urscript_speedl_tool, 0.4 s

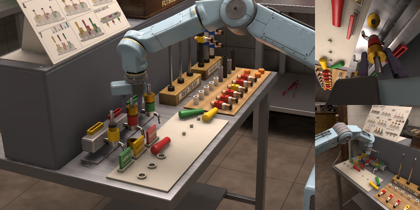R -86 630 1467, 0 100 1, -99 1 -16, 37. Base. Camera 741, -2 39 92, 100 4 0

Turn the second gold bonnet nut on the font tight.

speedl(in_tool([0.021, 0.007, 0.000, 0.01, 0.01, 1.25]), a=5)
rq_move(163)
set_base([0.000, 0.000, 0.000])
